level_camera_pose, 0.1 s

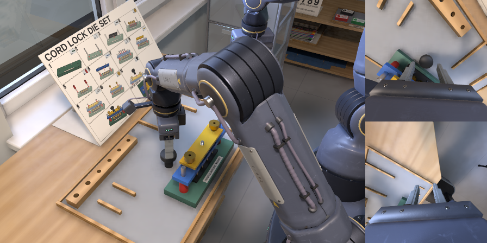R 195 580 880, 0 100 0, 99 0 14, 35. L -38 650 631, 0 100 0, -15 0 99, 57. Base. Camera 740, 0 67 74, 100 0 0
R549645470500600500599500514035 L490663408500600500485500599057 B500500500

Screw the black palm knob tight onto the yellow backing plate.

L491664408500600500485500599057
